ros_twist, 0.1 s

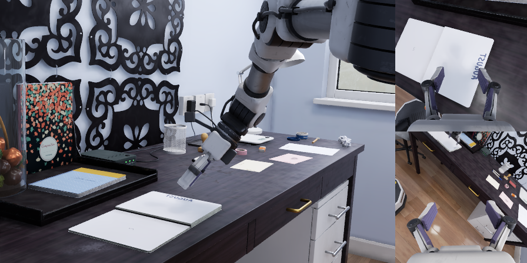R 643 -354 1003, 30 81 -51, 90 -7 42, 96. L 716 317 814, 8 60 -79, 91 -37 -18, 70. Camera -363 568 1112, 96 -24 -16, -24 -97 5

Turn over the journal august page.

right_twist: {linear: {x: 0.001, y: 0.001, z: 0.000}, angular: {x: 0.00, y: 0.00, z: 0.00}}
right_gripper: {position: 0.096}
left_twist: {linear: {x: 0.048, y: -0.050, z: -0.020}, angular: {x: 0.03, y: 0.08, z: 0.08}}
left_gripper: {position: 0.070}
